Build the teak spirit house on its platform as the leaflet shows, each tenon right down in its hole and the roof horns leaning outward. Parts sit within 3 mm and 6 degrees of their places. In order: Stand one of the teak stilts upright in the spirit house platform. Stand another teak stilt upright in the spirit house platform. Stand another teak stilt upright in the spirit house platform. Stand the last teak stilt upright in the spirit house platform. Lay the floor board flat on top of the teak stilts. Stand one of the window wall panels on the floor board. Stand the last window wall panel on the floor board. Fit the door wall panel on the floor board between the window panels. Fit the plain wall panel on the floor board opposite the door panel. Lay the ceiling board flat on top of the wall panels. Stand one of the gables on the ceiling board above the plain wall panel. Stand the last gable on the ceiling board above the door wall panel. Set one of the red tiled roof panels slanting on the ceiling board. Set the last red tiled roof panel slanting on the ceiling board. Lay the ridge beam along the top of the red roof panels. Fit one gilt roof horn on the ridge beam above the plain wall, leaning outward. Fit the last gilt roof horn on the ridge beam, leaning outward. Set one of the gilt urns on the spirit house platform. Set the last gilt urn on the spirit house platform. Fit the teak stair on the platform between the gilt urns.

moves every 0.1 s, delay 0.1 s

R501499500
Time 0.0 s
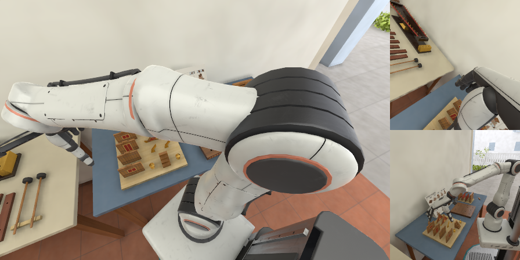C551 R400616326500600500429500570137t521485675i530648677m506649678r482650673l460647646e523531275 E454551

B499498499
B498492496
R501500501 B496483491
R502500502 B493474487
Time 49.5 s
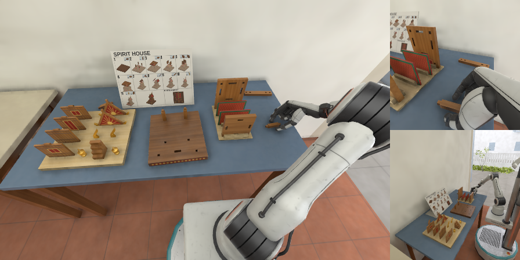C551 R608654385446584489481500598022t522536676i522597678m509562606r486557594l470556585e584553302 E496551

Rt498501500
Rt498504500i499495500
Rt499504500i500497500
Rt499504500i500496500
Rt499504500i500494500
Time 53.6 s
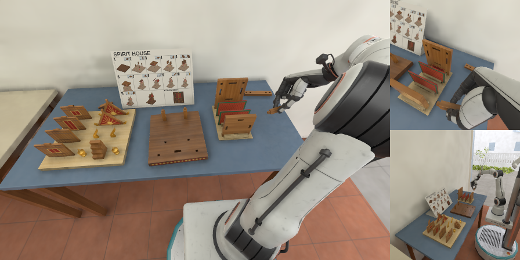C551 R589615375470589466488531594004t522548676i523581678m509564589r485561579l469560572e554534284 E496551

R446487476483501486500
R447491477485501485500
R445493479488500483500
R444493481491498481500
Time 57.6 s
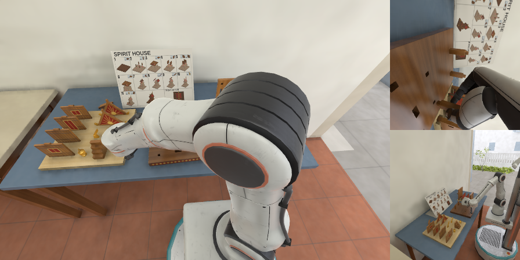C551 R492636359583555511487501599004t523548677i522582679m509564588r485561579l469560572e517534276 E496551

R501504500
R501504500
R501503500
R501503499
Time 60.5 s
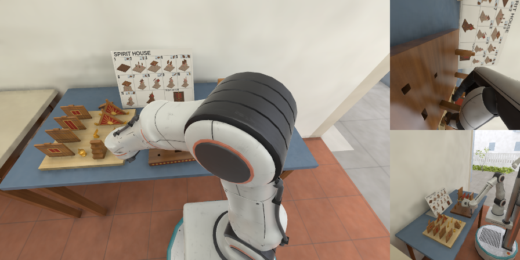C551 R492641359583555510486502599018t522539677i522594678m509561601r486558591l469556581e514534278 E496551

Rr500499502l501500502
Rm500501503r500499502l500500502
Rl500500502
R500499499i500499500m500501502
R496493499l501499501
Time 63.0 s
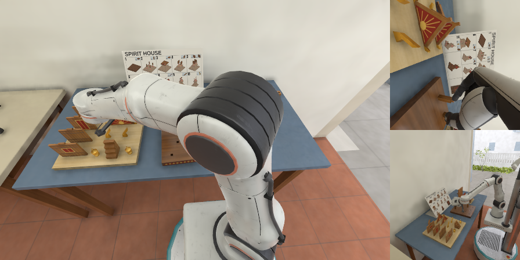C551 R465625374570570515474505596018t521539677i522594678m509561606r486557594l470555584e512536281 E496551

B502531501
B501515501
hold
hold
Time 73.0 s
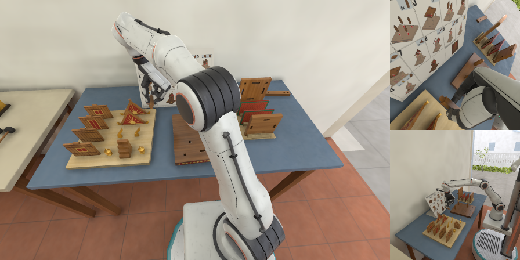C551 R455622392460591487591541506003t521550676i522583678m510564589r486561579l469559572e508548308 E496551

R531511480491528491500
R530511480491528491500
R531512479491528490500
R531512479491526490500
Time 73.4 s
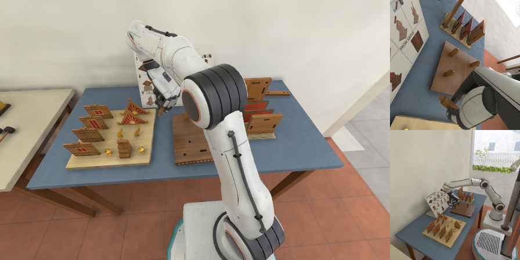C551 R468627384467594492588528462003t521550676i522583678m510564589r486561579l469559572e511547308 E496551

R530512480492525490500
R527511482492522490500
R523510484492518490500
R522512485492516491500
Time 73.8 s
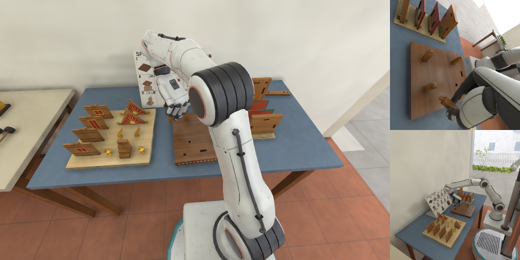C551 R480632377477597492573511433003t521550676i522583678m510564589r486561579l469559572e514547310 E496551

R521513487493515492500
R515516491494511493500
R507517495494506495500
R503512498496503497500t503516495i503484494
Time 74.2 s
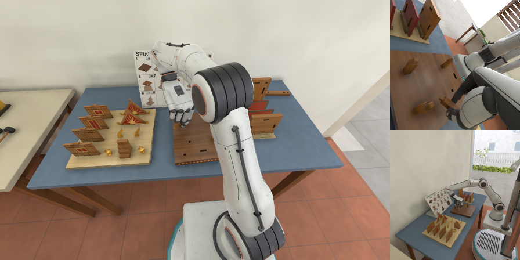C551 R486640373486598485561497421003t521550676i522583678m510564589r486561579l469559572e514550314 E496551

Rt502510497i502490497
Rt501508498i501492498
hold
Ri501491497
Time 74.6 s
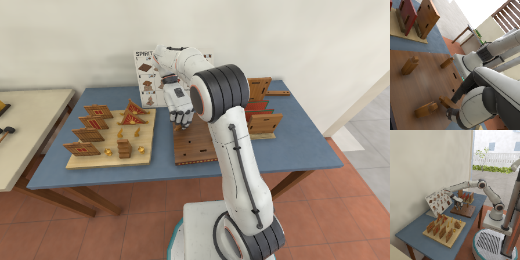C551 R486640373486598485560497420004t522549676i522584678m510564589r486561579l469559572e514551315 E496551

hold
hold
R500500499
hold
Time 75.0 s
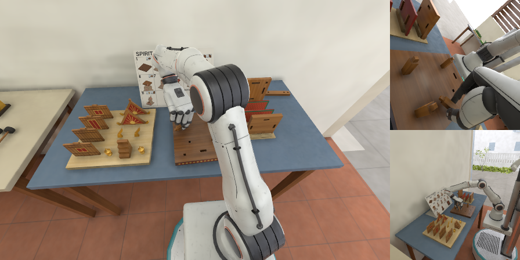C551 R486640373486598485560497420004t522549677i522583678m510564589r486561579l469559572e514551315 E496551

hold
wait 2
R501501499
R501504499
R501505499501500500500
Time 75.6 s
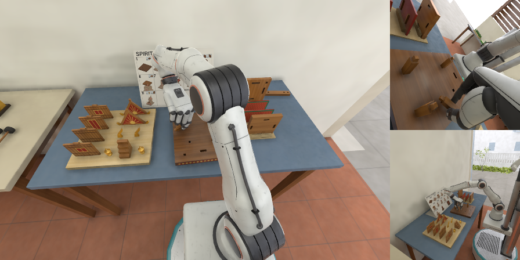C551 R486641373486598485560497420004t522549677i522583678m510564589r486561579l469559572e513551315 E496551

R502504499
R502503499
R501504499
R501505499
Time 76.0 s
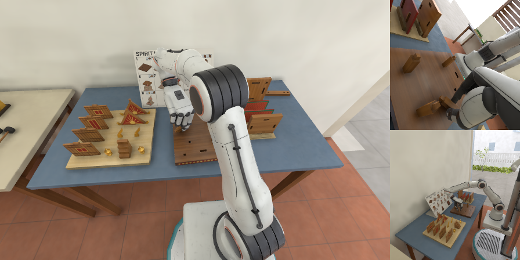C551 R486643373486598486560497420004t522549677i522583678m510564589r486561579l469559572e513551315 E496551

R501505499
R501504499
R501504499
hold
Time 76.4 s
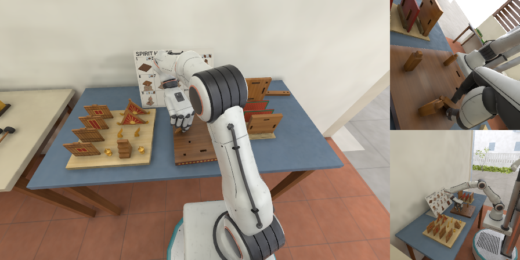C551 R486646373486598486560497420004t522549677i522583678m510564589r486561579l469559572e513552316 E496551

R501499499t502510497i502490497
Rt502511497i502489497
hold
hold
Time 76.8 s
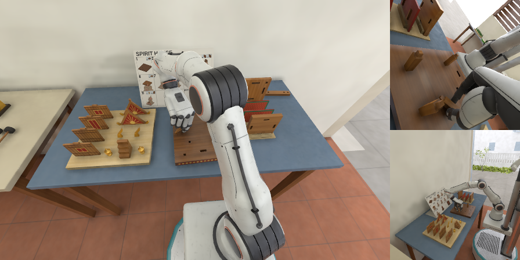C551 R486646373486598486560497420003t522549676i523583678m510564589r486561579l469559572e513552316 E496551

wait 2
Rt501507498i501492498
Rt500502499i500498499
Rt500499500i500501500
Rt500499500i500501500
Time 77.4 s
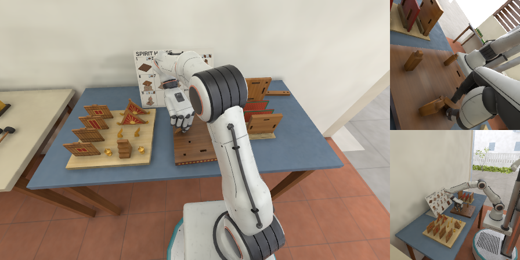C551 R486646373486598486560497420005t522548676i523585678m510564589r486561579l469559572e513552316 E496551

Rt500498500i500502500
Rt500497500i500502500
Rt500493500i499507499m500500503r500499502l500499502
Rt500490500i499507499m500499507r500499505l501498505
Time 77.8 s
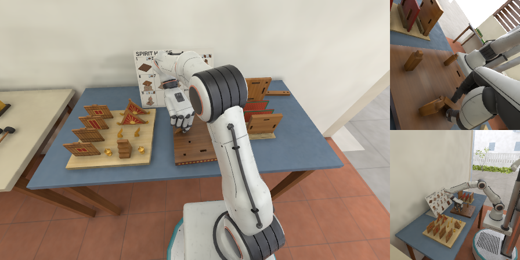C551 R486646373486598486560497420010t521545676i523588678m510564590r486560580l469559573e513552316 E496551

Rt500491500i499505500m500496508r500498505l502496506
Rt500493500m499499509r500498509l501498507
Rm499501506r500499506
Rm499501506r500500505l500500505
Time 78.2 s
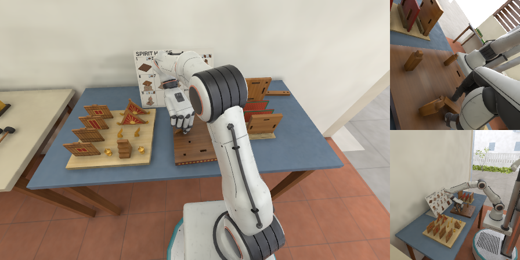C551 R486646373486598486560497420021t521536676i522594678m509562601r486558590l469556581e513552316 E496551

Rt500500501m500500503r500500503
Rm500500503r500500503
Rt501501501m500500502r500499502l501500501
R501500499501500500500t501502500m500500502r500499502
R500500498503500497500
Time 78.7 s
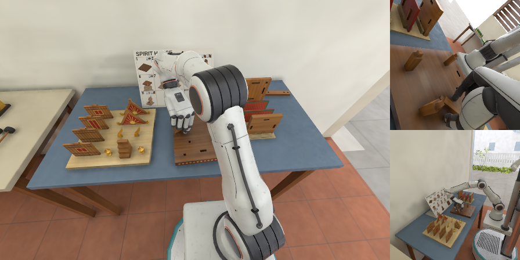C551 R486646373486598486560498420020t521536677i522593678m509562604r486557593l470556584e513551315 E496551

R499499498505500494500t501502500
R498499497507500490500t501503500
R498499496509499488500
R497499496511499487500
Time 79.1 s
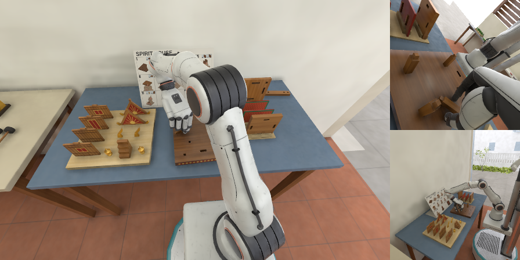C551 R486646372499600497561498420017t522539677i522593678m509561605r486557594l470556584e510550312 E496551

R497499496512500486500
R497499496512500486500t499501500
R497500496511500486500t499500500
R498501496511500486500
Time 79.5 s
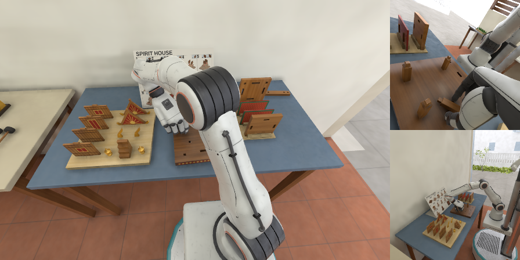C551 R485646372518598512560499420016t522540677i522593678m509561605r486557594l470556584e505549308 E496551

R498502496512499486500
R498503496512499486500
R497504496511500486500t501500500
R498505497510500486500
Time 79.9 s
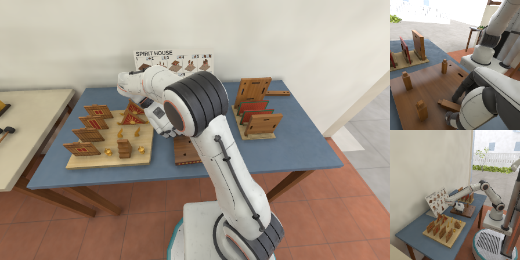C551 R485646372537588529561501421016t521540677i522593678m509561605r486557594l470556584e499551306 E496551

R499505498510500487500
R500505498507500490500
R501504498504500493500t499499500
R502503500502500497500i499500500
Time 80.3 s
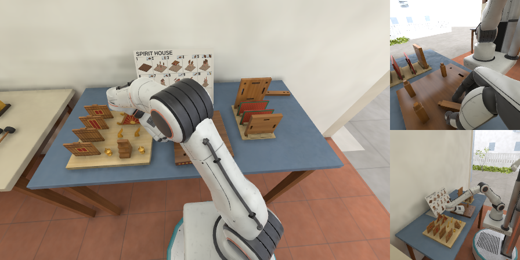C551 R485646372551576540561500421016t523540677i522593678m509561605r486557594l470556584e494554305 E496551

Rt498499500
hold
Rt498498500
Rt499499500i500496500
Ri500495500
Ri500494500
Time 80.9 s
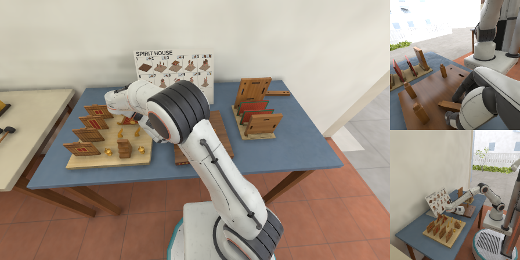C551 R485646372553574541561501421016t522540676i522592678m509561605r486557594l470556584e494555306 E496551

Ri500493500
Ri500493499
Ri501493499
Ri501493499
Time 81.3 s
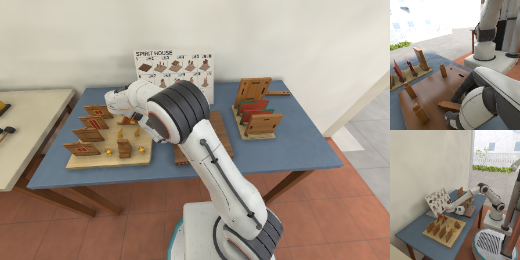C551 R485646372553574542561501421012t522540676i522585678m509562605r486557594l470556584e494555305 E496551

R502502500
Ri500496500
Ri500496500
hold
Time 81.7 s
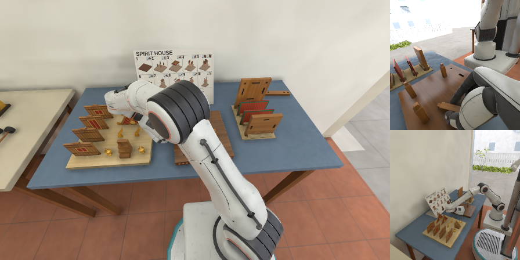C551 R485646372552574542562501421008t523541676i523579678m509562605r486557594l470556584e494554305 E496551

Rt499503500i500497499
Rt499506499i501495498m500500498r500501497l500500498
Rm500500496r500500496l500501497
Rm500500496r500500496
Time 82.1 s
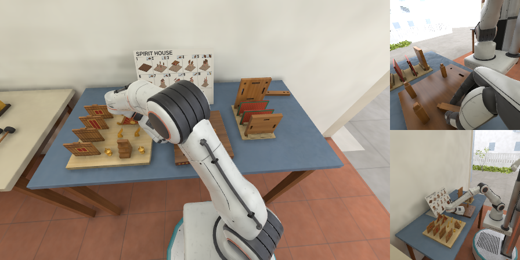C551 R485646372552574542562501421007t523541676i523577678m509562604r486557592l470556583e494554305 E496551

Rt499507498i501495498m500500496r500501497l500501497
Rt499508498i501494498m500500496r500501497
Rt499509498i501493497m500500496r499501497l500500497
R503501499
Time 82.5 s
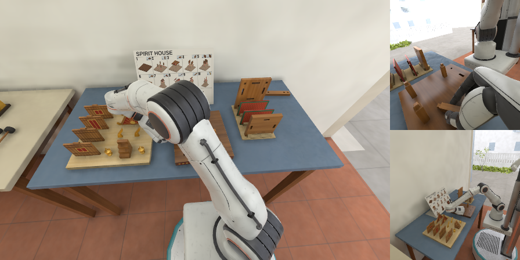C551 R485646372552574542562501421007t523542676i523577678m509562599r486558588l469557580e494554305 E496551

R503500499t500511498i502491497m500501497r500501497l501500498
hold
R502499499t501514497i502490497m500500497r500501497l501501498
R502497499
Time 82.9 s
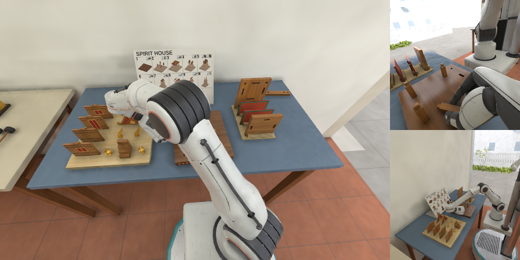C551 R485646372552574542562501421007t522542676i524576677m509563595r486559585l470557577e494554305 E496551

R502494500t501516496i502485495m500500497r499501497l500501498
R501491500t501510498i501489497m500501497r499501497l500501497
R501489499t501508498i501491497m500501497r500501497
R501486499m500501497r500502498l500501498
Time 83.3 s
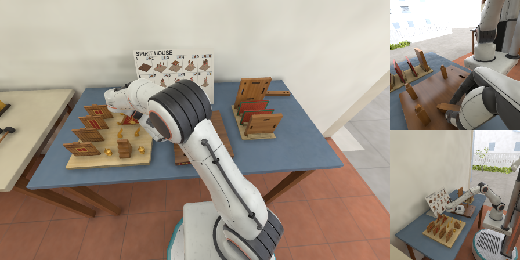C551 R485644372552575541561500421006t522543677i524577678m509563592r485560581l469559574e495553305 E496551

R501485499i501491497r500502498
R501490500
Rt502510498
Rt502509498
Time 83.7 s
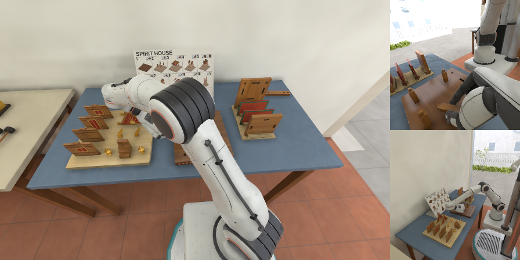C551 R485639372552575541561500421007t522543676i523577678m509564589r486561580l469559572e496552304 E496551

hold
R501499499500501500500
R503497497498502504500
R506495494496503509500
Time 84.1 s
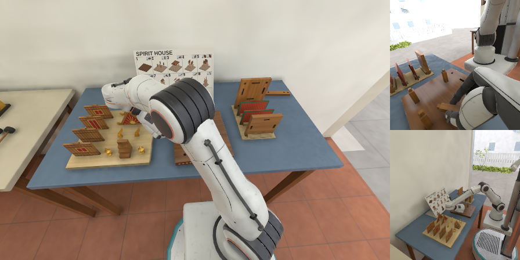C551 R485639371552576539560500420007t522543677i523577678m509564589r486561580l469559572e497552304 E496551

R510492492494504514500t501510498i501490497
R511491492493506518500
R511491492492507520500t501512497i502488496
R512491492491507521500t502514496i503486494
